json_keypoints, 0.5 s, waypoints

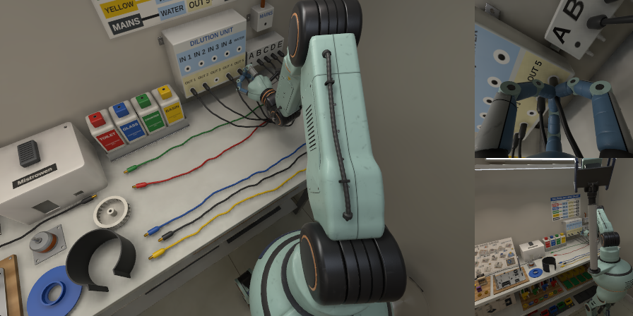R 632 -232 132, 100 -1 -7, -7 0 -100, 1, tips 0 -5 129, 8 5 130, -9 6 130. Base. Head -32 58. Camera 23 174 695, 45 -28 -85, -53 -85 0
{"arm": {"points": [512.6, -230.5, 140.8, 633.0, -231.5, 142.7, 631.6, -231.5, 122.0], "thumb": [0.0, -4.7, 129.5], "index": [8.0, 5.4, 130.4], "middle": [-9.0, 6.0, 130.1]}, "base": [0.0, 0.0, 0.000], "head": [-0.557, 1.011]}

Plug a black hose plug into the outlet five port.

{"arm": {"points": [507.0, -231.4, 140.4, 628.1, -232.1, 153.5, 625.3, -232.2, 111.1], "thumb": [0.0, -21.6, 132.3], "index": [18.2, 10.9, 132.4], "middle": [-18.3, 10.5, 132.1]}, "base": [0.8, 0.0, 0.001]}
